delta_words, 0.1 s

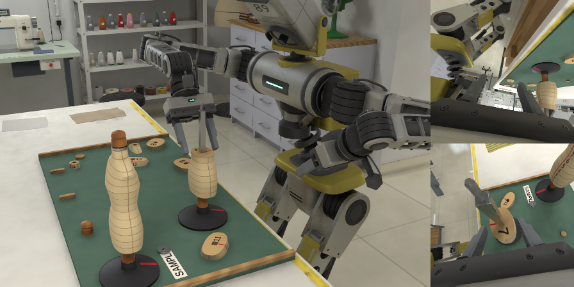R -35 423 1023, 26 79 -56, -91 0 -42, 63. L 222 454 977, -37 67 65, -87 0 -49, 65. Base. Camera 613, 0 38 93, 100 0 0

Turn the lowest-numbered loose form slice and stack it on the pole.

R left 13 up 9 away 29 ccw 1 L right 0
